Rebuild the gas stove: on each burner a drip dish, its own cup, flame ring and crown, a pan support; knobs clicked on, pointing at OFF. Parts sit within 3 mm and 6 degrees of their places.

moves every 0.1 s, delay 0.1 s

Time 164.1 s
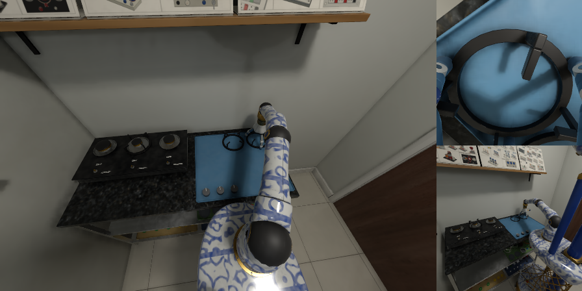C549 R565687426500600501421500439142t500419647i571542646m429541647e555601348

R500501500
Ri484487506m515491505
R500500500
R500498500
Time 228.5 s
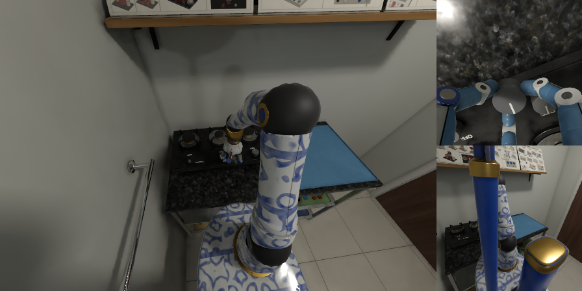C549 R509656364500600500431500572032t500477646i520512646m478512646e526539305

R440491512
R440492511
R440493511
R440495511
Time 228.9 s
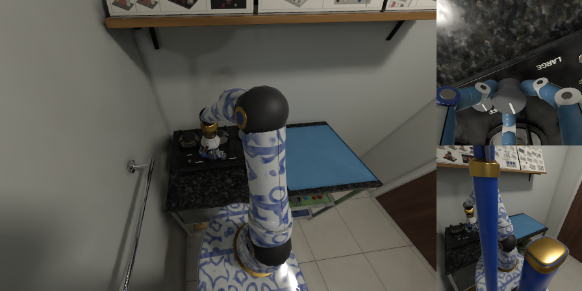C549 R482653368500600500431501572032t500477646i520512646m478512646e516543310

R442498511
R450504509
R462510507
R478513504
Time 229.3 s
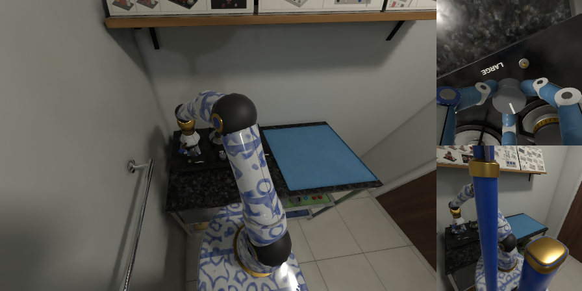C549 R461654372501600499431501572032t500477646i520512646m478512646e505551316

R491514502501499501500
R498508501
hold
hold
